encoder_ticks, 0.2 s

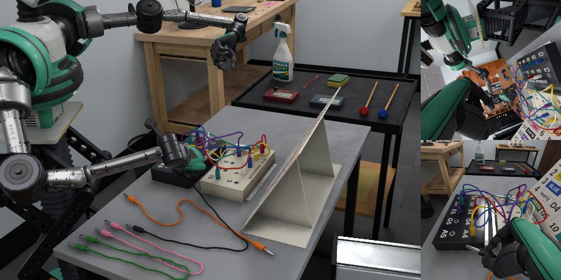R joints 21 50 -25 98 94 -68 -18, 417 -174 897, -37 39 -84, 72 69 0, 2, tips 15 35 124, 16 58 125, 7 45 63, -10 42 56, -22 42 51. L joints 95 30 -120 30 0 110 -6, 563 202 1075, 26 -86 -43, 95 30 -1, 8, tips 15 -30 124, 15 -63 125, 6 -43 74, -10 -40 66, -22 -39 59. Torso joints 314. Base. Camera 580 -1249 1550, -6 89 -46, 100 3 -7
2282,2613,1763,3168,3115,1270,1849,2,15,35,124,16,58,125,7,45,63,-10,42,56,-22,42,51,3132,2392,678,2385,2051,3299,1985,8,15,-30,124,15,-63,125,6,-43,74,-10,-40,66,-22,-39,59,314,0,0,2048

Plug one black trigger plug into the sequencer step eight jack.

2325,2645,1754,3251,3052,1255,1890,0,16,49,119,18,45,120,6,44,63,-10,42,56,-22,42,51,3132,2392,678,2386,2051,3298,1985,9,15,-29,125,15,-63,126,6,-43,74,-10,-40,65,-21,-40,59,314,0,0,2048
